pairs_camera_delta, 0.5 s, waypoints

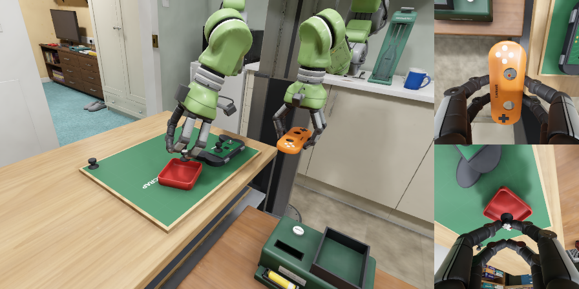R -85 10 523, -42 87 27, 44 46 -77, 12, tips 18 -14 146, 18 15 145, -18 5 143, -18 -6 143. L 207 -18 628, -6 88 47, -82 -31 48, 49, tips 18 32 146, 18 -33 146, -18 -33 146, -18 33 146. Base. Camera 346, 6 -88 -47

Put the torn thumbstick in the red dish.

R: position x=-9 y=+15 z=-2 rotation rx=-0.7 ry=+0.7 rz=+0.4 grip=-12 thumb thumb_x=+0 thumb_y=+13 thumb_z=-5 index index_x=+0 index_y=-19 index_z=-8 middle middle_x=+0 middle_y=-10 middle_z=-4 ring ring_x=+0 ring_y=+9 ring_z=-5 | L: position x=+0 y=-1 z=+1 grip=-15 thumb thumb_x=+0 thumb_y=-29 thumb_z=-10 index index_x=+0 index_y=+42 index_z=-17 middle middle_x=+0 middle_y=+42 middle_z=-18 ring ring_x=+0 ring_y=-42 ring_z=-17 | base forward=+0 left=+0 turn_left=+0.0
